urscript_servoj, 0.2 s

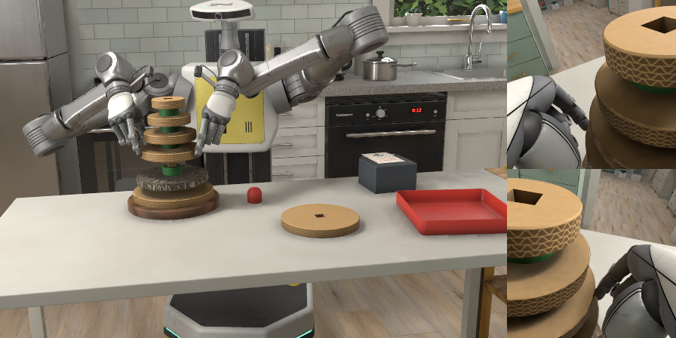R joints 50 57 -24 137 64 -92 81, 566 -163 933, -1 39 -92, 100 0 -1, 48, tips 11 7 134, 14 95 135, 7 47 77, -10 44 68. L joints 111 53 -96 134 57 -63 132, 560 -27 930, 4 -39 -92, -99 -11 1, 48, tips 11 -7 134, 16 -94 135, 7 -47 81, -11 -43 71. Torso joints 515. Base. Camera 1946 225 1240, -96 -8 -25, -8 100 -2
servoj([0.8810, 0.9979, -0.4131, 2.3893, 1.1204, -1.5977, 1.4169]) # right
rq_move(137) # right
set_thumb([0.011, 0.007, 0.134]) # right
set_index([0.014, 0.095, 0.135]) # right
set_middle([0.007, 0.047, 0.077]) # right
set_ring([-0.010, 0.044, 0.068]) # right
servoj([1.9324, 0.9274, -1.6797, 2.3312, 0.9967, -1.0908, 2.3104]) # left
rq_move(138) # left
set_thumb([0.011, -0.007, 0.134]) # left
set_index([0.016, -0.094, 0.135]) # left
set_middle([0.007, -0.047, 0.081]) # left
set_ring([-0.011, -0.043, 0.071]) # left
set_torso([0.515])
set_base([0.000, 0.000, 0.0000])

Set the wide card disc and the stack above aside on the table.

servoj([0.9700, 1.0071, -0.3840, 2.3607, 1.2092, -1.6358, 1.4287]) # right
rq_move(172) # right
set_thumb([0.011, 0.011, 0.134]) # right
set_index([0.016, 0.090, 0.135]) # right
set_middle([0.007, 0.047, 0.075]) # right
set_ring([-0.010, 0.044, 0.066]) # right
servoj([2.0044, 0.9503, -1.6398, 2.3075, 1.1212, -1.0805, 2.2468]) # left
rq_move(175) # left
set_thumb([0.011, -0.012, 0.134]) # left
set_index([0.016, -0.090, 0.136]) # left
set_middle([0.007, -0.047, 0.077]) # left
set_ring([-0.011, -0.043, 0.068]) # left
set_base([0.000, 0.000, 0.0002])
